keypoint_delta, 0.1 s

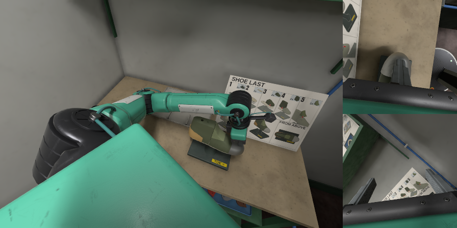R 572 312 120, 40 -7 91, 71 66 -26, 110. L 282 526 299, 33 94 -13, -40 1 -92, 0. Base. Head 47 49. Camera 693, 0 76 66, 100 0 0

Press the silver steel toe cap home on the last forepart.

R501500501500501500500501500 L501516501496501496500501504 B500500500
